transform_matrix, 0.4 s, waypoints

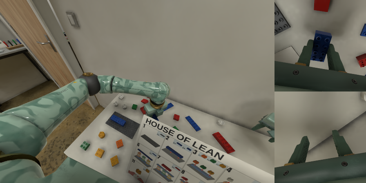R 521 -491 850, 18 -16 -97, 66 75 0, 52. L 460 25 822, 1 0 -100, 68 -74 1, 31. Base. Camera 173 26 1302, 66 23 -71, 32 -95 0
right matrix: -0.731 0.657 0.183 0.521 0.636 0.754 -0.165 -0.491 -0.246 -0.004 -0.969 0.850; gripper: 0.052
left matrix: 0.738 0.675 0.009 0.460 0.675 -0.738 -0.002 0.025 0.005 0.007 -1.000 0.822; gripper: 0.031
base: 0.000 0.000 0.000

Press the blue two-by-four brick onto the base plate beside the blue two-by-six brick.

right matrix: -0.732 0.657 0.182 0.521 0.636 0.754 -0.165 -0.491 -0.246 -0.005 -0.969 0.850
left matrix: 0.567 0.824 0.003 0.495 0.824 -0.567 0.006 0.049 0.006 -0.001 -1.000 0.839; gripper: 0.000
